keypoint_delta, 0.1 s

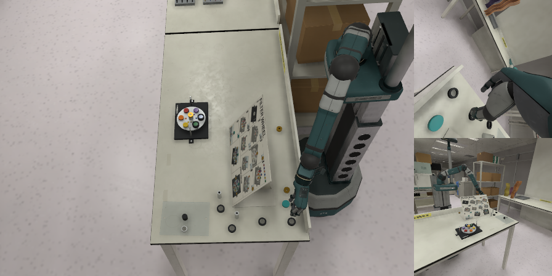R 261 1539 597, -33 95 2, -3 1 -100, 29, tips 15 17 124, 15 77 126, 6 44 74. Base. Camera 2565, -5 85 52, 100 6 0

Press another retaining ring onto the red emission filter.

R510552484499500501501499492t500501500i500500500m500500500 B500500500
